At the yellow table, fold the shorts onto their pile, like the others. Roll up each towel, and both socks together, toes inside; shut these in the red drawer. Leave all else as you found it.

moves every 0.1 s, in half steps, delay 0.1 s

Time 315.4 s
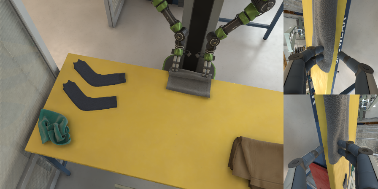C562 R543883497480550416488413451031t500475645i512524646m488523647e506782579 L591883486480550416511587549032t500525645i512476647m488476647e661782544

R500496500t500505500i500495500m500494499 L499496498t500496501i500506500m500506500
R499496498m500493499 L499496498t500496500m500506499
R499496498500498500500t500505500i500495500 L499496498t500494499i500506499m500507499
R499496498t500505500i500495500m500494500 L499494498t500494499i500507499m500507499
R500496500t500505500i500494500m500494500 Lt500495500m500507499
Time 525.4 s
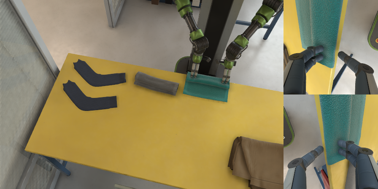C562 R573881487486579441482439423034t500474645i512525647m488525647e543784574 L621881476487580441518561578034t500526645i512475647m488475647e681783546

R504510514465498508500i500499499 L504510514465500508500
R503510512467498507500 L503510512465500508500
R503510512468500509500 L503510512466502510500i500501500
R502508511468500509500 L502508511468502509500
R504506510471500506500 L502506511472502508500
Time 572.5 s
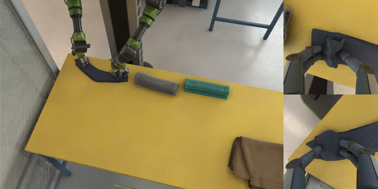C562 R387880515500600500560500420042t500469646i512529647m488528646e386784576 L452880486499600500401499485041t500529646i512471646m488471646e511783552

R506502498500512500500 L493502471499512498500
R510502496500514500500m500500501 L492502465500514500500
R510502496500516500500 L491502463500516500500
R511502495500516500500m500500501 L490502461500516500500
R511502498500516500500 L490502461499516498500t500500499
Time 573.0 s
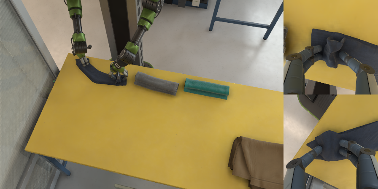C562 R388880514500600500551500414041t500470646i512529647m488528647e386784574 L450880479499600500400499496041t500529645i512471646m488471646e506785546

R512502497500516500500i500500499m500501500 L490502461501516497500
R513502499500518500500 L490502461501516497500t500501500
R515502498502518499500 L491500463500516500500
R515500498502518499500m500502500 L491500463500516500500
R517500497502516499500i500500501 L491502463500516500500
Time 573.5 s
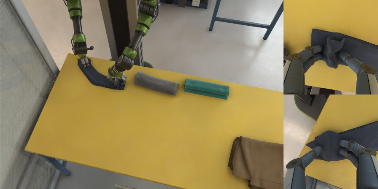C562 R391880514500600500542500409041t500470646i512529646m488528646e386785573 L449880472500600500400500506042t500530645i512471646m488471646e502786540

R517502497500516500500t500499500 L489502464499516498500
R518502495500516500500 L489502464499516498500t500500501
R517502497500516500500 L490502466500518500500
R518502495500516500500 L490502466500518500500
R519502497500518500500m500501501 L489502467500516500500
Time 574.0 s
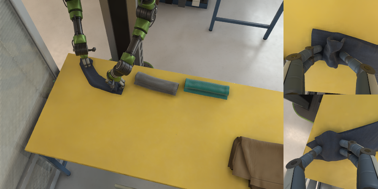C562 R394880513500600500530500404042t500470646i512529647m488529646e386785571 L446880464499600500402499519042t500530646i512471646m488471646e497787530

R519502497500518500500 L490502469499516498500
R519502497502518499500t500501500 L489502467499516498500
R519502497502516499500 L488502470499516498500
R519502497502516499500 L488502470499516498500
R521502496500516500500 L488500470499516498500
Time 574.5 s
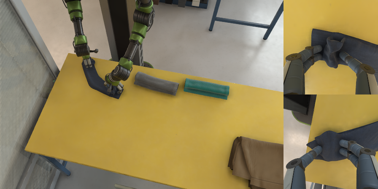C562 R398880512500600500517500402041t500470646i512529647m488529647e386785570 L444880458499600500405499531042t500530646i512471646m488471646e493786522

R521502496500516500500 L487502473502516499500t500501500
R521502496500516500500 L487502473502516499500
R521500496502516499500 L487500473500516500500
R521502496502516499500t500499500 L488502474499516498500
R523502495502516499500 L487502475499516498500
